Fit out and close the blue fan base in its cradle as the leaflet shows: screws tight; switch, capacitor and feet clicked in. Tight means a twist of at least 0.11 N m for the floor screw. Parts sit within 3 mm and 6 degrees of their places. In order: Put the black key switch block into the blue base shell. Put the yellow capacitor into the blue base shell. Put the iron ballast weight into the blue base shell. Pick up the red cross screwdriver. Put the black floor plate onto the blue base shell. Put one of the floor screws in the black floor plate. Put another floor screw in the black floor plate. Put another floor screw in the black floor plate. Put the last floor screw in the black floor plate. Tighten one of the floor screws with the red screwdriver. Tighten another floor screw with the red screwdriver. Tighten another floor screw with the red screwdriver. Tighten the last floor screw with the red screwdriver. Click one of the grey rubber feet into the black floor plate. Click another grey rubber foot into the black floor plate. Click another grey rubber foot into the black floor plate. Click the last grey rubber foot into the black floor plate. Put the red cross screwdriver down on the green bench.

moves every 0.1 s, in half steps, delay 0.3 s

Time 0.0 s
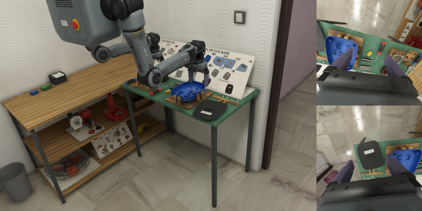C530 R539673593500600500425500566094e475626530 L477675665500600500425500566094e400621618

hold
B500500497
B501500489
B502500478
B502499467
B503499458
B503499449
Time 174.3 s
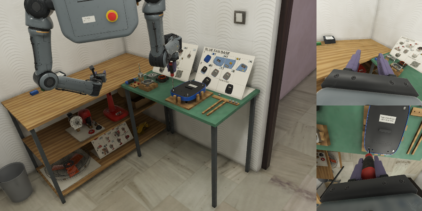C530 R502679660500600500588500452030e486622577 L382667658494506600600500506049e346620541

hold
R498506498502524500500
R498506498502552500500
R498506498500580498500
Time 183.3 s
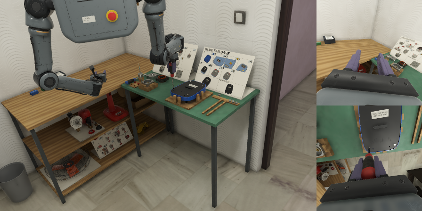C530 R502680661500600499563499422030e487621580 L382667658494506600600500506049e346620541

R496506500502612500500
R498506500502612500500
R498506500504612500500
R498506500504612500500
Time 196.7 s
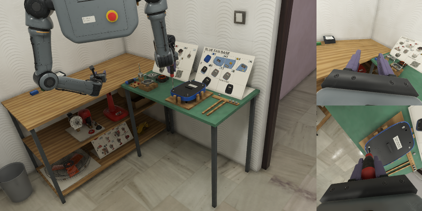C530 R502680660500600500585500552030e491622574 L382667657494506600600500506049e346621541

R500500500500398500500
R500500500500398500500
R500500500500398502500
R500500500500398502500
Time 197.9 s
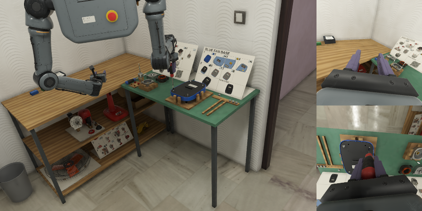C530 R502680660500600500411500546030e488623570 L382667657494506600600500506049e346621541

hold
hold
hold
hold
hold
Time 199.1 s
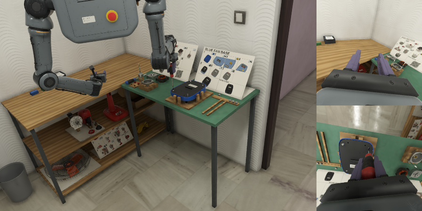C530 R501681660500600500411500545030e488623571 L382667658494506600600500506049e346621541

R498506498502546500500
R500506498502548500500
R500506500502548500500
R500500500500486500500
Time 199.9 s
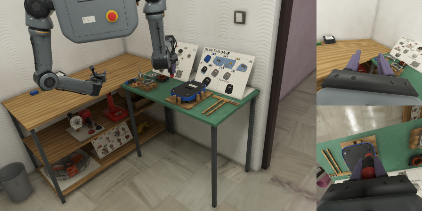C530 R502681660500600500429500571030e489623571 L382667658494506600600500506049e346621541

R500504500500512500500
R500506500500524500500
R500506500500528500500
R500506498500526500500
R500506498500516500500
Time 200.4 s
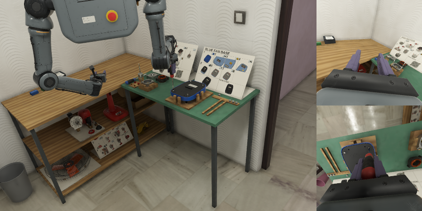C530 R502681660500600500434500575030e489623571 L382667658494506600600500506049e346621541

hold
R500506498500508500500
hold
R500506498500504500500
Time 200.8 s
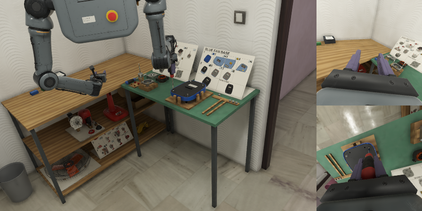C530 R502681661500600500443500582030e489623571 L382667658494506600600500506049e346621541

R500504498500494500500
R500502498500482500500
R500494498500484500500
R500486498
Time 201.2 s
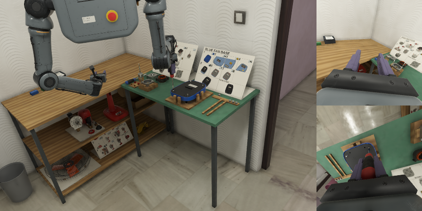C530 R502681661500600500442500581030e489623571 L382667658494506600600500506049e346621541

R500488500
hold
hold
hold
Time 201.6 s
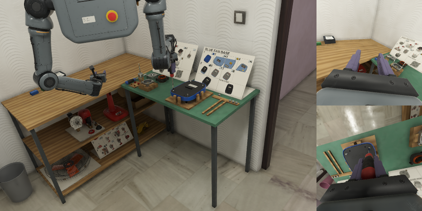C530 R502679660500600500436500577030e489623571 L382667658494506600600500506049e346621541

R500472500500496500500
R504448502500488500500
R517452514500454500500
R528468525500418500500
R531484529500400500500
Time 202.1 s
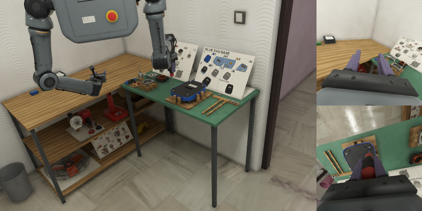C530 R502675660500600500434500575030e489623571 L382667657494506600600500506049e346621541

R533496527500396500500
R533500527500398502500
R533498527500398502500
R533498529500396500500
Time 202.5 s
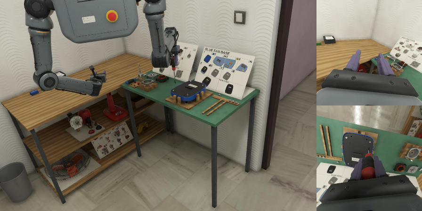C530 R507670665500600500403500523030e488622578 L382667658494506600600500506049e346621541

R535500528500396498500
R535500528502398500500
R533498527500398500500
R531498529500396500500
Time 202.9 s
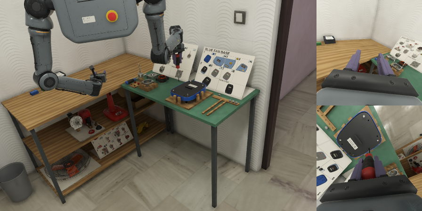C530 R515670672500600499415499447030e490620588 L382667657494506600600500506049e346621541

R535498530500398500500
R535500530500398500500
R533500527500396500500
R533498527500398502500
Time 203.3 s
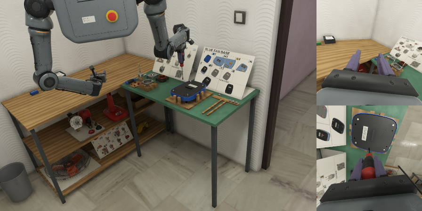C530 R522670678500600500478500403030e497615598 L382667658494506600600500506049e346621541

R533498527500398502500
R533498527502404500500
R530500525502414500500e556462526
R520504518500434500500e540470518
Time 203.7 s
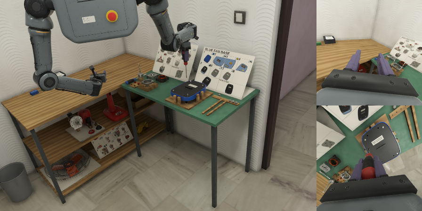C530 R530670684500600499553499415030e509608608 L382667657494506600600500506049e346621541

R513508513500456500500e527478511
R507508507500478500500
hold
hold
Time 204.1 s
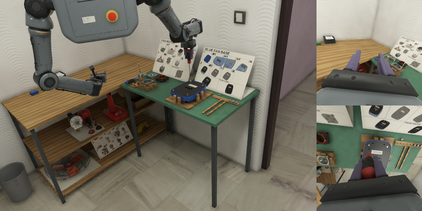C530 R535670689501600499591499459030e519601612 L382667658494506600600500506049e346620541

hold
hold
hold
hold
R500516500
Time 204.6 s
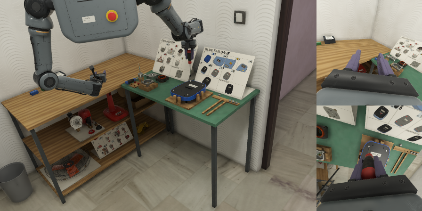C530 R536671689500600500593499464030e519600612 L382667658494506600600500506049e346620541

R500532500
R500532498
R502524500
R502518502
R500514500
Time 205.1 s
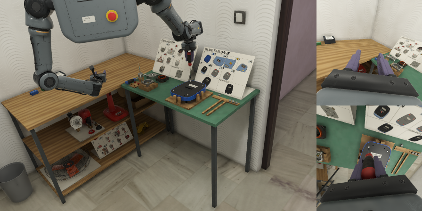C530 R536676689500600499593499464030e521600612 L382667657494506600600500506049e346620541

R500508500
hold
hold
hold
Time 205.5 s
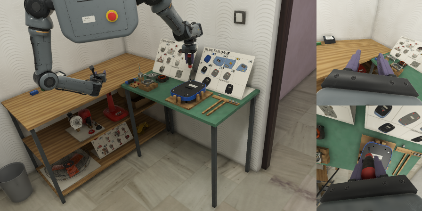C530 R536679689500600499593500464030e521600612 L382667658494506600600500506049e346620541

R500504498500524498500
R500506498500550498500
R498506498500578498500
R498506498502600498500e466534477
R498506496502612498500
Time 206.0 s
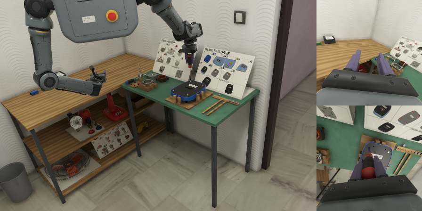C530 R536679689500600499588500453030e520601611 L382667658494506600600500506049e346620541

R498504496502614500500
R498504498500612500500
R498504500500612500500
R498504498500612502500
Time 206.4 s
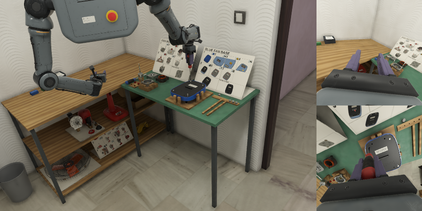C530 R536679689500600500542499409030e514606608 L382667657494506600600500506049e346621541

R500504498502612502500
R498504498502612500500
R498504500500614500500
R500504500500614500500
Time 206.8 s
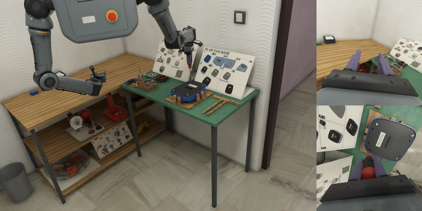C530 R535679689500600500451500413030e507610605 L382667658494506600600500506049e346621541

R500504500502612500500
R500504498502612500500
R500504498502614500500
R502504500500614500500
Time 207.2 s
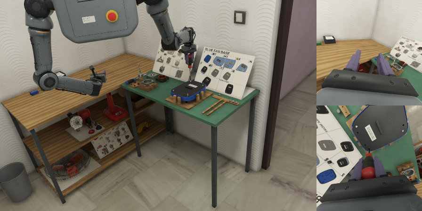C530 R535680689500600499402500479030e503611605 L382667658494506600600500506049e346621541

R500504500500612500500e481488526
R500504498500612500500
R500504498500612498500
R500504498500614500500
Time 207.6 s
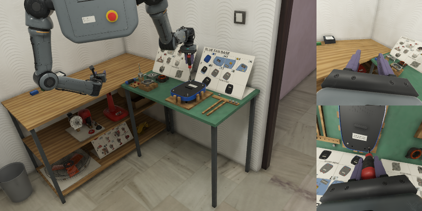C530 R535680689500600500420500560030e499609609 L382667658494506600600500506049e346621541

R500504498502614500500
R500504498500612500500
R500504498500612500500
R500504498500612500500
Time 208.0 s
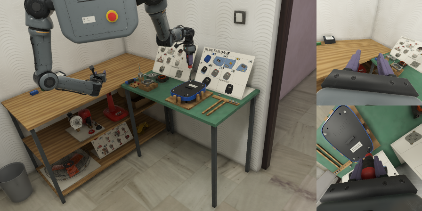C530 R535680689500600500492500600030e496605616 L382667658494506600600500506049e346621541

R498504498500610498500
R498504498500610498500
R500504498500612500500
R500504498500612500500
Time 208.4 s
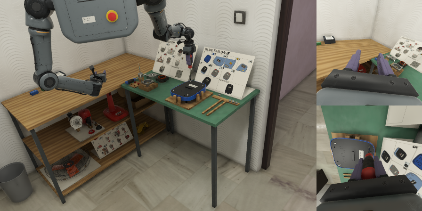C530 R536680689500600500569500572030e493598625 L382667658494506600600500506049e346621541

R500504498500610500500
R500504498500610500500
R500504498500606500500
R500504498500588500500
